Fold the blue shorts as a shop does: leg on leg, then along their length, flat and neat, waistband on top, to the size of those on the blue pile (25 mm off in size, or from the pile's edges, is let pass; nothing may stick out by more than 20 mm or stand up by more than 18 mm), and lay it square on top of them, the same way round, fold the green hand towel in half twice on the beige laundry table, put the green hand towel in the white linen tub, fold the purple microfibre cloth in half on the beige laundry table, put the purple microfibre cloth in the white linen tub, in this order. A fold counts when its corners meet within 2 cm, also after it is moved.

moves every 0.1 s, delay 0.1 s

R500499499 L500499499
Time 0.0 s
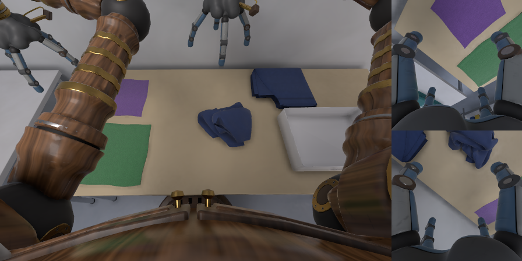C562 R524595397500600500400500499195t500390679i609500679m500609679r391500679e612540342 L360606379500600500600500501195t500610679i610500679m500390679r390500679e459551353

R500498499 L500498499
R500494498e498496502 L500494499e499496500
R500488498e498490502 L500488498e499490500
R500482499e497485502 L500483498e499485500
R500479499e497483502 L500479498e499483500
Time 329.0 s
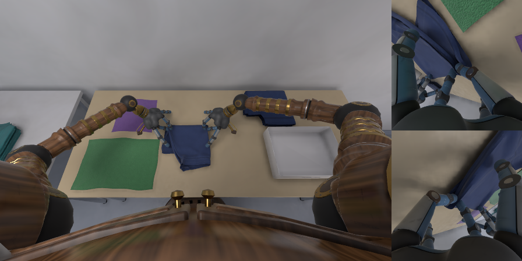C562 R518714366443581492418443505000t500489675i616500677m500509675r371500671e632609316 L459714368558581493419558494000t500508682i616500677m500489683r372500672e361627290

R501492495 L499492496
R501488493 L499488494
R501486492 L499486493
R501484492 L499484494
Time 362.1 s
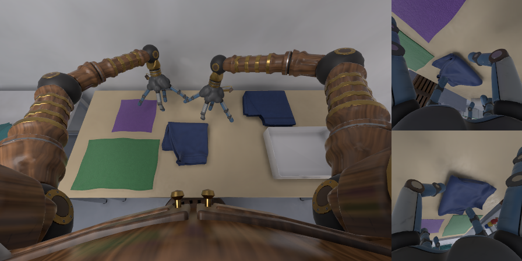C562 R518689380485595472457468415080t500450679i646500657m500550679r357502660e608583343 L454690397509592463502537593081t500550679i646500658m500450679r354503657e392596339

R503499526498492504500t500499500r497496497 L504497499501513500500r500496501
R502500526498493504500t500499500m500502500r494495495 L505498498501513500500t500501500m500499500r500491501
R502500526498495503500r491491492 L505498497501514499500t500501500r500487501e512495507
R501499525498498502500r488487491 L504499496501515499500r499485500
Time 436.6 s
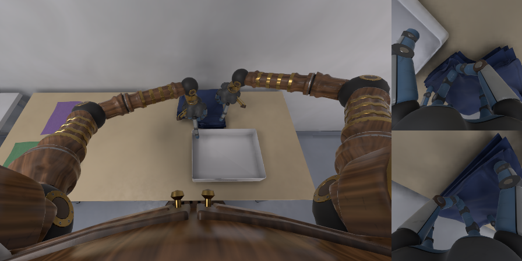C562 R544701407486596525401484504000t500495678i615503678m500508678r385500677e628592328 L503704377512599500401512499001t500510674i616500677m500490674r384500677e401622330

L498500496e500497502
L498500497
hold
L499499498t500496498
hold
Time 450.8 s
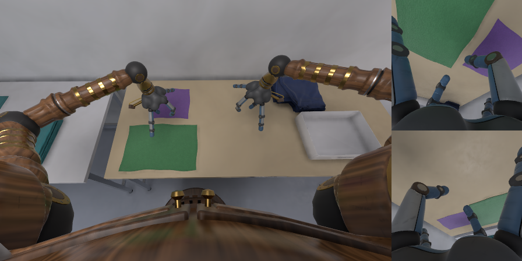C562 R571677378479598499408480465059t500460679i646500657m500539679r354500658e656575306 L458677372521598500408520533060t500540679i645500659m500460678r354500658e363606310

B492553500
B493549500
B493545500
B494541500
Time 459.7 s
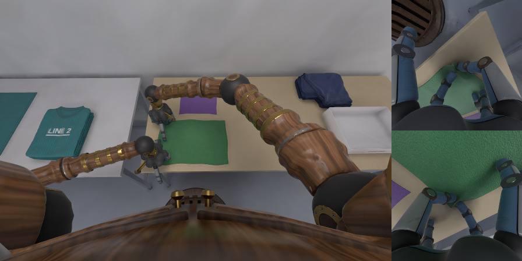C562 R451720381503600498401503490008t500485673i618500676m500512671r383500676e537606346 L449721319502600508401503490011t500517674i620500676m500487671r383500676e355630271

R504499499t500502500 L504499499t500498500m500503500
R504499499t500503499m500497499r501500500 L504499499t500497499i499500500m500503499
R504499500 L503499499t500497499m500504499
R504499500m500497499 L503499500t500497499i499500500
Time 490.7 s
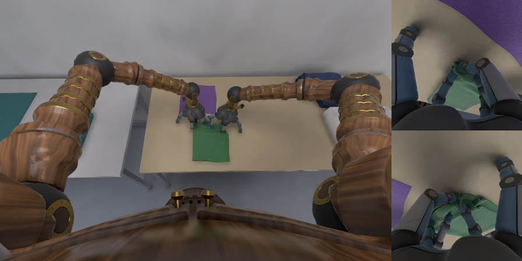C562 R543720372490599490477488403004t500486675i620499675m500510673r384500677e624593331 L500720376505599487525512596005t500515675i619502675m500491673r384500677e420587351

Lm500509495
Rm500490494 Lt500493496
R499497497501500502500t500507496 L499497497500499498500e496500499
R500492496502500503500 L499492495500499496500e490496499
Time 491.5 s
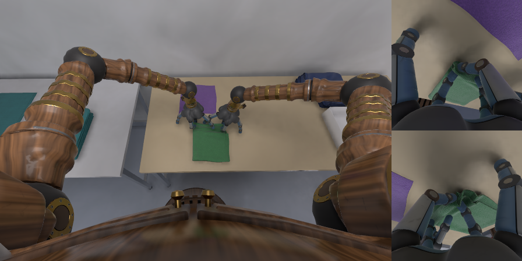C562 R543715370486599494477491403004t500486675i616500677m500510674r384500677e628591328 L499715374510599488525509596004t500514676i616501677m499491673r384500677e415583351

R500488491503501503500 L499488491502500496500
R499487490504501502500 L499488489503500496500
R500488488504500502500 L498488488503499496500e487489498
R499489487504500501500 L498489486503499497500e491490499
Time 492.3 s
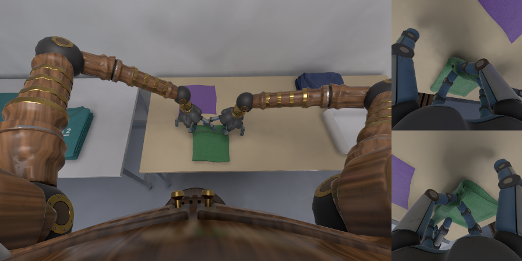C562 R543706361482598507475503403004t500486675i616500677m500510673r384500677e639587319 L499705364520598497523498597004t500515676i616501677m499491673r384500677e403575349

R498494482505501498500 L498494481506499499500
R498496482505501498500 L498497481506499499500
R499498482506501498500 L498499481505499499500
R499500482506501499500 L499501480505499498500
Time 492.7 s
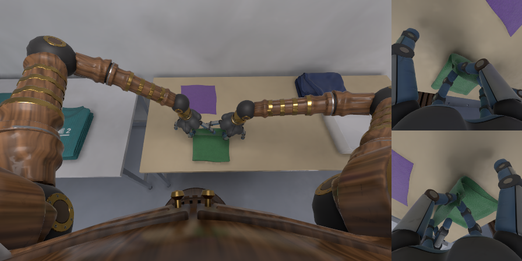C562 R543703354485598515474511404004t500486675i616500677m500510673r384500677e642589315 L498703357521598506522489597004t500515676i616501677m500491673r384500677e399574348

R498502482506501499500 L499502480506499498500
R499504482505501498500 L498503481506499499500
R498504482505501498500 L499504481506499499500
R499504483506501498500 L499504483505499499500
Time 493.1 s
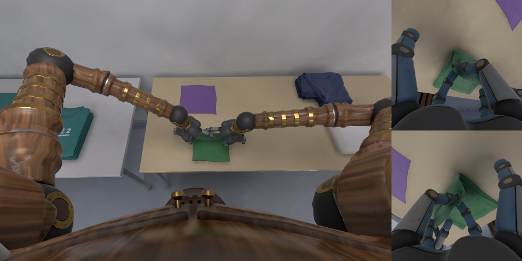C562 R543705347487596524473520406004t500486675i616500677m500509673r384500677e644595309 L498704349523596515520480596004t500515676i616501677m500491673r384500677e395580346

R499504484506501499500 L499505483505499499500t500491495
R498504485505501499500 L499505484505499499500
R499505486504501499500 L499505484505499498500
R499506487504501498500 L499506486505499498500
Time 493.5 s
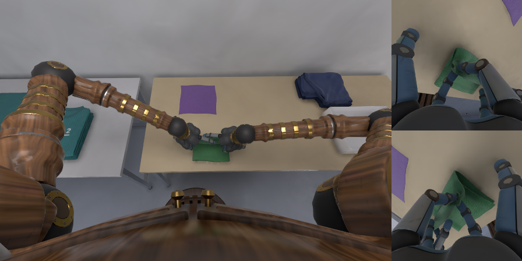C562 R542707341489594532471528408003t500486676i616500677m500509673r384500677e645602304 L498706343524594523518473595004t500515676i616501677m500492673r384500677e392588342

R499507487504501498500 L498506486504499499500
R499506488504501499500 L498506487504499500500
R499506489503501500500 L499506489504499499500
R499505490503501499500 L500506490503500499500
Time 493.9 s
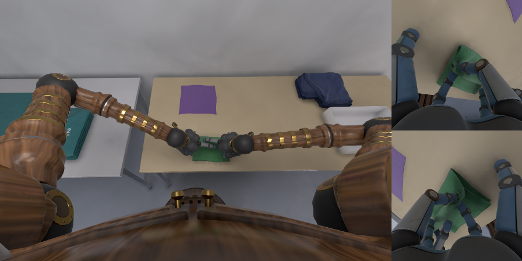C562 R542710336491592537471533410003t500486676i616500677m500509673r384500677e645607300 L498709338526592529516467593004t500515676i616501677m500492673r384500677e390597339

R499503494 L499504493
hold
hold
L500499500
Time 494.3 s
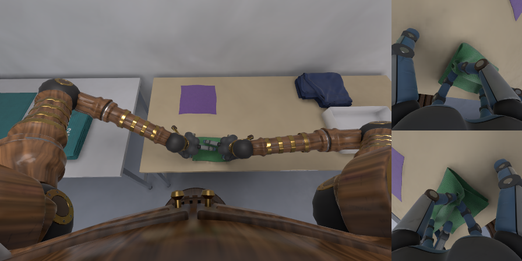C562 R542711334492592539470535411003t500486676i616500677m500509673r384500677e644610299 L498711336526592531516465592004t500515676i616501677m500492673r384500677e389600337

hold
hold
hold
R499501496502500499500 L499501497502499500500
R499502494503500499500 L499503495503499500500
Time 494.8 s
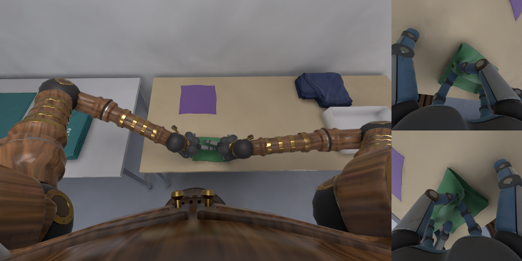C562 R542711334492592539470535411003t500486676i616500677m500509673r384500677e644610299 L498711336526592530516465592004t500515676i616501677m500492673r384500677e389600337

R499503492504500499500 L499505494504499500500
R499505491504501499500 L499505493504499499500
R498505491504501498500 L499505493504499499500
R499504492504501498500e496514490 L498505494505499500500
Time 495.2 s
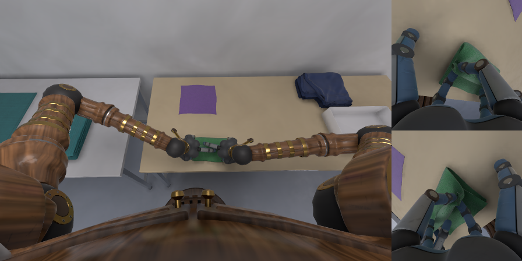C562 R542713331494590544470540413003t500486676i616500677m500509673r384500677e643614296 L498713334526590535514460591004t500515676i616501677m500492673r384500677e389605335

R499504493e502526465 L498505494504500500500
R499503495502500499500e503536443 L499503495503500500500
R499500497e500527457 L500501496502499500500
Re499510484 L500500498
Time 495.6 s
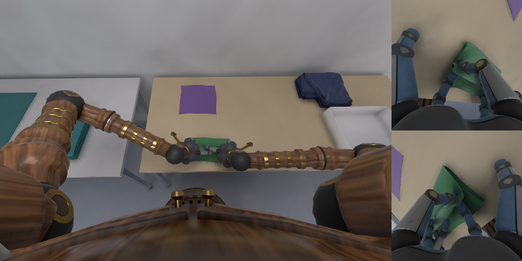C562 R541714329496588547471544415003t500486676i616500677m500509673r384500677e643625282 L497715332526588540514455588004t500515676i616501677m500492673r384500677e389610332

hold
hold
hold
hold
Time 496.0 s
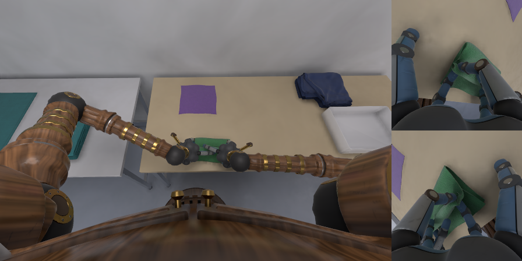C562 R541714329496588548471545415003t500486676i616500677m500509673r384500677e643627278 L497715332526587541513454588004t500515676i616501677m500492673r384500677e389610332

R500499499
Re499502496
hold
hold
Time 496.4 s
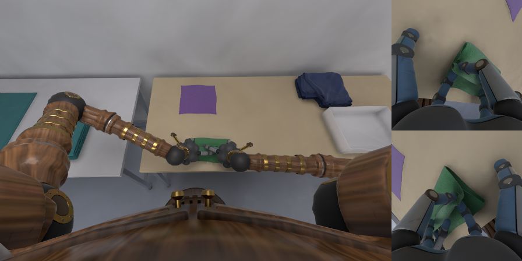C562 R541714329496588548471545415003t500486676i616500677m500509673r384500677e643628277 L497715332526587541513454588004t500515676i616501677m500492673r384500677e389610332

hold
R500499498t500507496m500493496 L499499499t500492495i501499499m500508496r498500499
R500498498499500500500t500506497m500494497 L499498498499501500500t500497498i512499494m501500500r487500493
R500497498498500500500t500503499i507500496m500499500r492500496 L499498498498501500500t500504501i521500488m500491504r480500489
R500498498498500501500t500497501i517500491m500507503r480500489 L500498498498500500500t500506502i526500482m500486506r479500487
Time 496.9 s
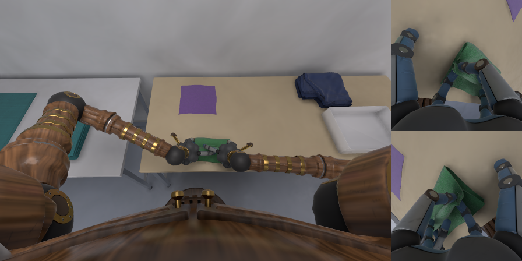C562 R542714329496588547471544415004t500485676i616500677m500509673r384500677e643628277 L497715332526588541514455588004t500516677i619500675m500492673r380500675e389610333

R500498498498500501500t500491502i522500487m500514505r478500487 L500498498498500501500t500509502i518500487m500484505r485500489
Rt500493502i519500487m500512505r481500487 L500498498t500505502m500491503
R499498498498499500500t500491502i512500490m500512503r487500490 L500498499499501500500t500505501i504500497m500494501r495500496
R499498498t500496501i508500493m500505501 L500497498498501500500r495500496
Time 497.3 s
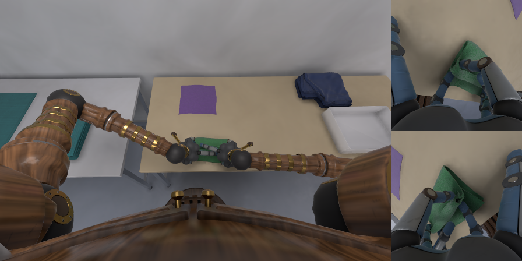C562 R542714328495589545470542414022t500478678i638500665m500520678r362500664e644627277 L497714331525589538514458589028t500524679i645500658m500476679r360500663e390608334

R499497499499500500500t500494500m500506500 L499497498498500500500t500505500m500496500r495500496
R500497498498500501500t500498500m500502500 L499497498498500500500t500502500m500498500r497500497
R500494496497500501500t500496500m500505500 L500494496497501501500t500504500m500496500
R500490494496499501500i501500499m500503500 L500490494496501501500t500502500m500498500
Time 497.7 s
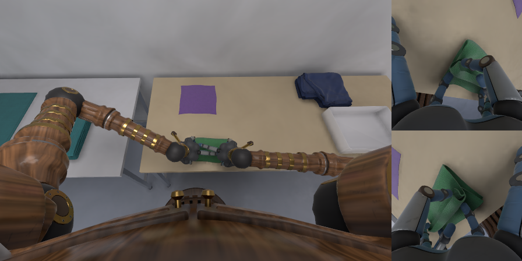C562 R542713328494591542471539413036t500472679i645500658m500527679r354500658e645625278 L497713331525590535515460591037t500528679i646500657m500472679r356500659e389607334

R500487492496499501500t500496500m500505500 L499488493496500501500t500504500m500496500r499500499
R501486493496499501500m500503500e505492502 L498487493496501501500t500502500m500498500
R502485494495499501500t500496500m500504500e505491502 L498485494496501501500t500504500m500495500
R502485495495499501500e505489504 L497485495496501501500t500502500m500498500
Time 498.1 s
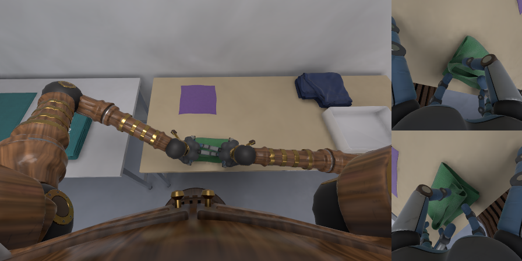C562 R542708325492593537471533410044t500468679i646500657m500532679r354500658e647622279 L497708328524592530517466593044t500532679i646500657m500469679r354500658e390601337

R504485498496499500500t500496500m500504500e506488504 L495485497496501501500t500504500m500495500
R506485498496499500500 L494484498495501501500t500502500m500498500
R508484499496500501500t500498500m500503500 L491484498496501501500t500503500m500496500
R510485499497500501500t500499500 L489485497496500501500
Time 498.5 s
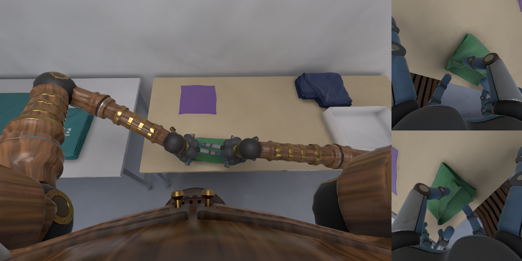C562 R544701324491595530472527408052t500464679i646500657m500536679r354500658e650616280 L495702327523595523518472594052t500536679i646500657m500465679r354500658e388594339

R512486499497499501500 L488486498497500501500
R513486499497499501500 L486487498497501500500
R513487499 L485488498497501500500
R513489499498500500500 L485489499
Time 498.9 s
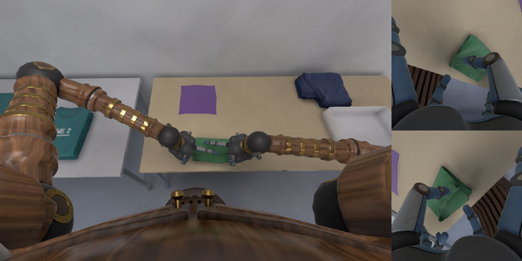C562 R549695323489596526472522406055t500463679i646500657m500537679r354500658e655607279 L490696326522596518520477595056t500538679i646500657m500462679r354500658e384585339

R513490500498500500500e509484495 L486490499499500501500
R511491500e508487494 L488492499499500501500
R506495499e504492497 L493495499499500500500
Re501497501
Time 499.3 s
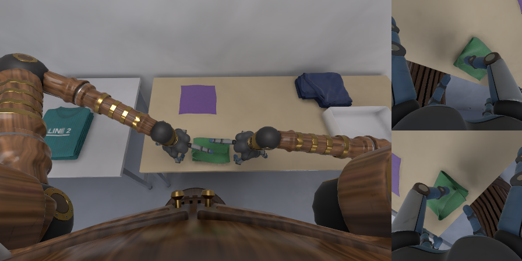C562 R555691323488597523473520406055t500463679i646500657m500538679r354500658e659600276 L484691326521596516520479596056t500538679i646500657m500462679r354500658e379578338

hold
hold
hold
hold
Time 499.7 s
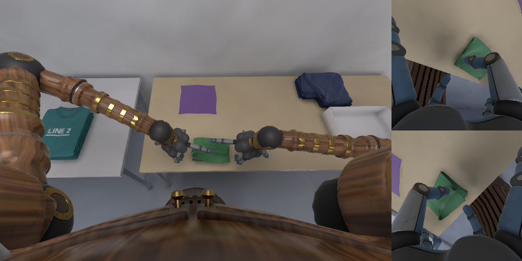C562 R556690323489597523473520406055t500463679i646500657m500538679r354500658e660599275 L484691326522596516520480596056t500538679i646500657m500462679r354500658e378577338

R499499499 L499499499
R499499501 L498499500 B499499500
R498499502 L497500502 B497498500
R497500503 L497500503 B495498500
R497500504500500500500 L497499504 B494498500
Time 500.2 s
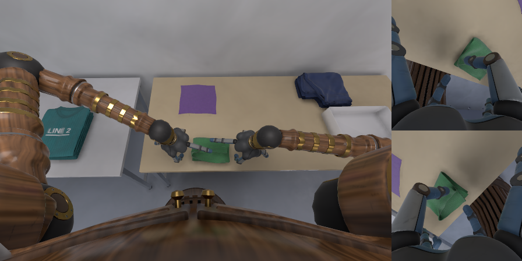C562 R555690324489597523473519406055t500463679i646500657m500538679r354500658e660599276 L483691326522596516520480596056t500538679i646500657m500462679r354500658e378577337

R496499505 L496499506 B493497500
R495499507 L495500507 B492496500
R495500508 L495500508 B491495500
R495499510 L495499509 B490495500
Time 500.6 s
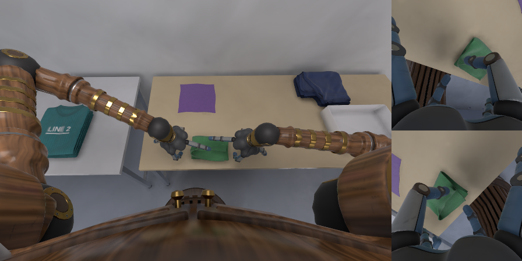C562 R554690327489597523473519406055t500463679i646500657m500538679r354500658e658600279 L482691329522596516520480596056t500538679i646500657m500462679r354500658e377575337

R494499510e494504510 L494499510 B488495500
R493499510e494505510 L493499511 B487495500
R493499511e493504512 L492500511 B487494499
R492499512e493503514 L493500512 B487494499
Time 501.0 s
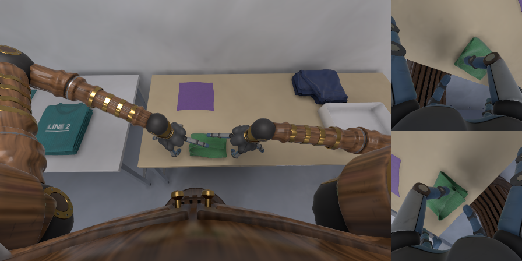C562 R551691332489597523473519406055t500463679i646500657m500538679r354500658e656601283 L480691334521596515520480596056t500538679i646500657m500462679r354500658e375571336

R493500513e493503514 L493500513 B486493500
R493500514e493503513 L492499514 B485493500
R493499513e492503513 L492499513 B485493500
R493499512 L493499512 B485494500
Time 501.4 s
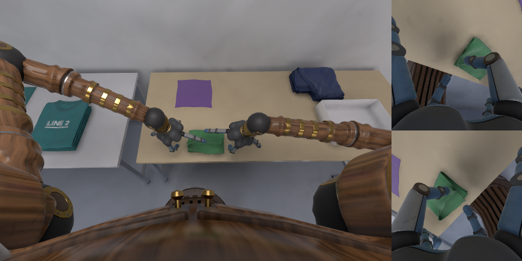C562 R549691338489597523473519406055t500463679i646500657m500538679r354500658e653603289 L477691340522596516520480596056t500538679i646500657m500462679r354500658e374567336

R492499512 L492499513 B485494500
R492499513 L492499513 B486493500
R492499513 L493500512 B486493500
R493500512 L494500513 B486494500
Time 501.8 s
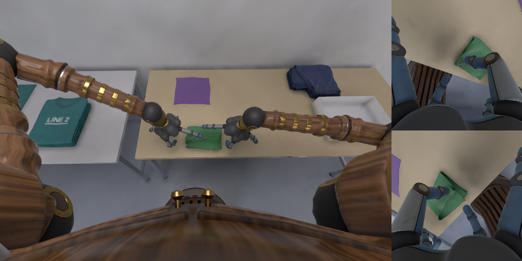C562 R546690344489597523473519406055t500463679i646500657m500538679r354500658e650603295 L474691347522596516520480596056t500538679i646500657m500462679r354500658e373563336

R494499511 L494499511 B487494500
R493499510 L493499510 B488494500
R494499510 L494500510 B489495500
R495499509 L495500509 B490496499
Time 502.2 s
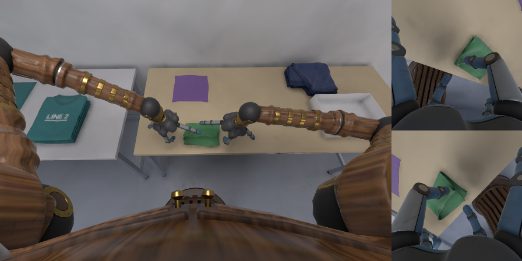C562 R543690350489597523473519406055t500463679i646500657m500538679r354500658e647604299 L471691352522596516520480596056t500538679i646500657m500462679r354500658e373560336

R495499508 L495499507 B491496499
R495500506 L495499506 B492496500
R497499505 L496499505 B493497501
R498499504 L497499504 B495498500
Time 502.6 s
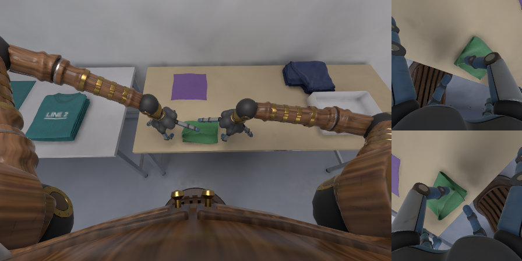C562 R541690354489597523473519406055t500463679i646500657m500538679r354500658e645604303 L469691356522596516520480596056t500538679i646500657m500462679r354500658e373558335

R498499503 L498499503 B496498500
hold
R499500500 L499500500
hold
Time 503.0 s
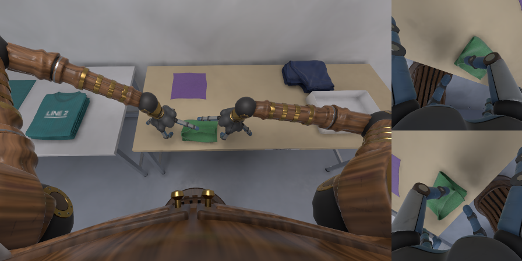C562 R540690355489597523473519406055t500463679i646500657m500538679r354500658e644604304 L468691358522596516520480596056t500538679i646500657m500462679r354500658e373557336

hold
hold
hold
R502502498499499498500 L496502498499499502500t500499500m500501500
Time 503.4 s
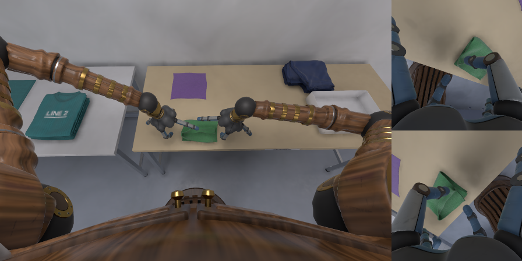C562 R540691355489597523473519406055t500463679i646500657m500538679r354500658e644604304 L468691358522596516520480596056t500538679i646500657m500462679r354500658e373557335

R504504497497498496500 L493504497499498505500
R505506497497498495500t500504499i498500502m500495499r501500501 L491506497499498506500m500502500
R505507497497498494500t500502500i500500501m500498500r500500499 L490507497498498507500t500498500m500502500
R505507496496498493500t500504499i499500501m500495499r501500500 L489507497498497507500t500496498i498500501m500505498r501500501e508508505
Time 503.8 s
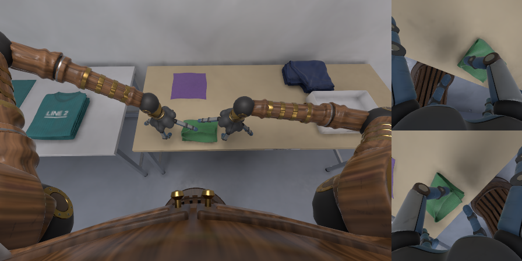C562 R542692355493598520476518405053t500464679i646500658m500537678r354500658e643603307 L465693357516598515519482597054t500537679i646500657m500463679r354500658e375557337

R506507496496498493500t500508497i494500505m500489496r503500503 L489507496498497508500t500498500i499500500m500502500r499500500e500516501
R507508496496497493500t500501500i500500499m500499500r497500497 L488508496498497508500t500497499i499500501m500504499r501500501e504513503
R506508495495497493500t500503499i502500498m500495498r497500498 L488508496497497508500t500500501i502500499m500500501r500499500
R507508496495498493500t500498501i507500494m500503501r496500496 L488507497497497509500t500498499i500500501m500504499r501500500
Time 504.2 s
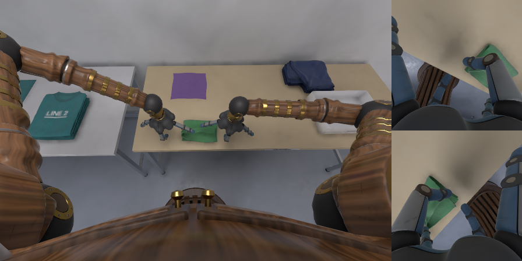C562 R545696353502599514481514403039t500470677i639500664m500529676r358500661e640601312 L460696356504599512516488598047t500534678i645500658m500467678r354500658e377561338

R507508495495498493500t500502499i504500496m500496499r501500501 L489508497498497509500t500494497i494500505m500510496r502500502e510511506
R507508495496497492500t500498501i506500495m500502502r499500498 L489508496498497508500t500498499i499500500m500502499r498500498e505514503
R505508495496497493500t500504498i502500499m500494498r499500499 L488508496498497508500t500496499i500500499m500505498r498500498e506515503
R505508496496497493500t500499501i505500496m500502501r496500497 L488508496498498508500t500504502i506500494m500496502r495500496e508513504
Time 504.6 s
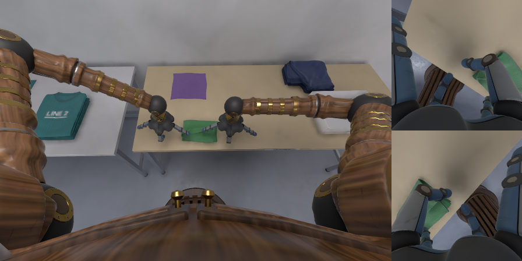C562 R548700351513599506486508401039t500470677i641500662m500528677r358500661e635600318 L454700355491599508513493599037t500529676i640500663m500473676r359500662e381564340

R506507497496498493500t500505498i500500499m500493497r498500498 L488507497498497508500t500498499i504500496m500505498r498500498e510510505
R506507496496498493500t500497502i503500498m500504502r496500496 L489507497498497508500t500502502i507500494m500497503r496500496e508511504
R506507496496498494500t500500501i501500499m500499500r499500499 L491507497498498507500t500498500i506500495m500502500r499500499e507513503
R506506496496498495500t500506497i496500504m500490496r504500504 L491506497498498506500t500491496i502500498m500512494r505500504e505515501
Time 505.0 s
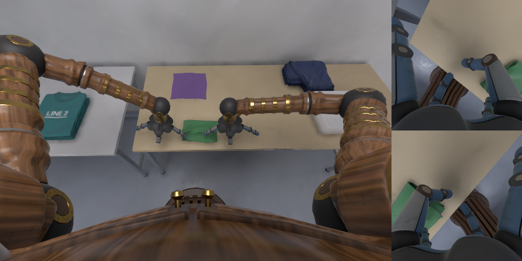C562 R552704349523597501490503401034t500472677i644500659m500526676r356500659e630600323 L449704354479598504509498600036t500530677i640500663m500474677r356500660e384569342

R505505497497498495500t500499500i501500499m500502501r499500499 L492505497498498505500t500499500i504500497m500501500r499500499e504515500
R502503498t500505498i498500502m500494498r502500502 L495503498499499503500t500496499i500500499m500506498r502500502e502509500
Rt500496503i502500498m500508504r497500497 Lt500505503i503500497m500491504r496500497e501504500
Rt500500501m500499500r499500499
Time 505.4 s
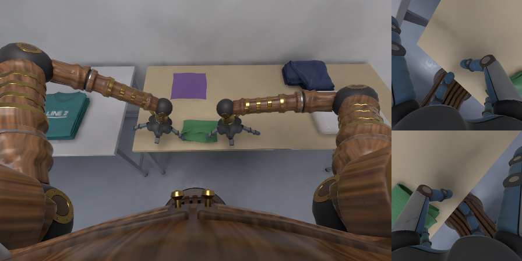C562 R554706348529596497493499400031t500473676i642500661m500524676r356500660e627600326 L445706353472596501507501600029t500526677i644500659m500478676r357500660e385574341

Rt500496502i504500496m500506503r498500498
Rt500498501i504500496m500504502r495500496 Lm500497502r499500499
Ri505500496
Ri503500497r498500498
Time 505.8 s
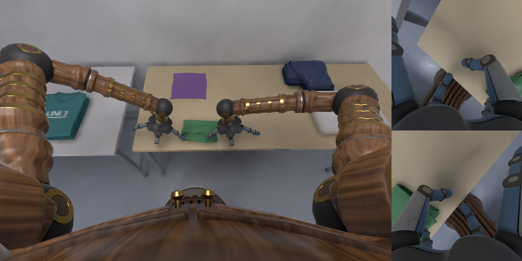C562 R554706348529596497493499400037t500471678i642500661m500528678r356500660e627600326 L445706353471596501507501600039t500529678i645500658m500471678r354500658e384574341

R500500499i503500497 L500501499
R500503499i501500499 L500504499
R500506499 L500507499
R499508498 L500510499
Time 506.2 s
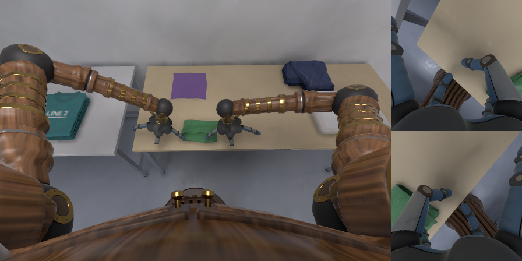C562 R554707348529596497493499400039t500470679i646500658m500529679r354500657e627600326 L446707353471596501507501600040t500529679i645500658m500470679r354500658e385575341

R499508498 L501511499
R500508499 L501510499
R500508500 L501509499
R500507499 L500508500e500514497
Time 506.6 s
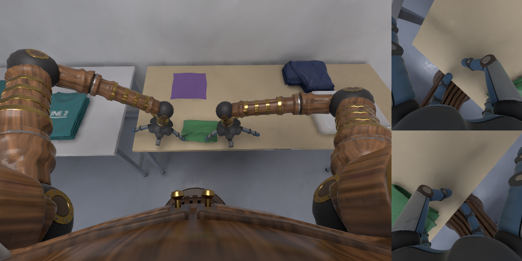C562 R554711348529596497493499400039t500470679i646500657m500529679r354500657e626602325 L446712353471596501507501600040t500529679i645500658m500470679r354500658e386579341

R500504499 L500505500e498513496
R501501499
R503500499
R504500500 L500501499
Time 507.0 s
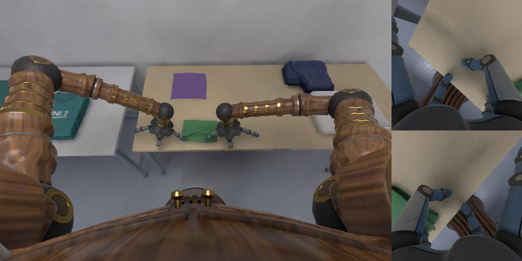C562 R554713348528596497493499400039t500470679i646500657m500529679r354500657e626603325 L446714353472596501507501600040t500529679i645500658m500470679r353500657e385582340

R505500500
R506499500r502500502
R506499500 Lr502500501
R506500499r503500503
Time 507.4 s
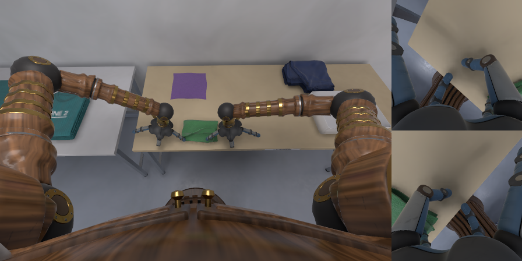C562 R556713348528596497493499400039t500470679i646500657m500529679r352500656e627603324 L446715353472596501507501600040t500529679i645500658m500470679r353500657e385582340

R505500499r504500503 Lr502500502
R505500500
R505500500
R505499500r503500503 Lr503500503
